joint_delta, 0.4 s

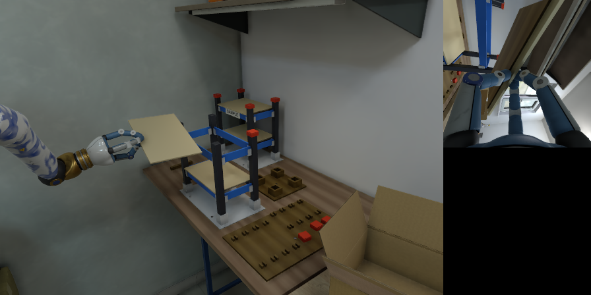R joints -21 38 28 112 41 -87 -18, 617 281 321, 98 -8 18, -19 -28 94, 5, tips 0 -20 142, 5 -4 145, -5 -4 146. Torso joints 574. Base. Camera 380 -609 649, 47 79 -40, 84 -53 -7

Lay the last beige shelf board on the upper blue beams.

R521513485474451550516527t500518491i465487468m536486468 B500500500
